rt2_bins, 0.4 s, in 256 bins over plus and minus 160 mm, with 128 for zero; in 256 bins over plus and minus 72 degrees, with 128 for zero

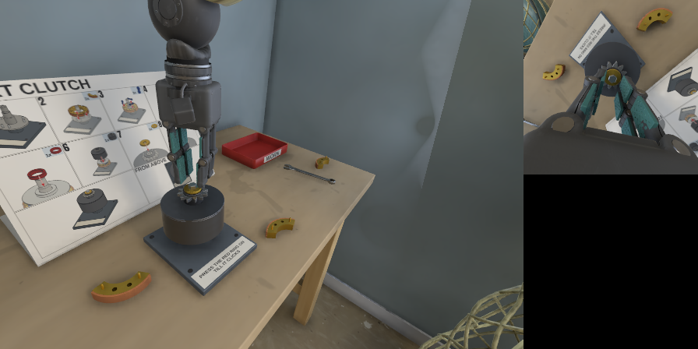R 832 -306 159, -1 0 -100, 94 -34 -1, 26. Camera 804 76 375, -20 -84 -50, -98 18 10

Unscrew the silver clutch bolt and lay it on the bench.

0 128 128 120 128 128 130 235
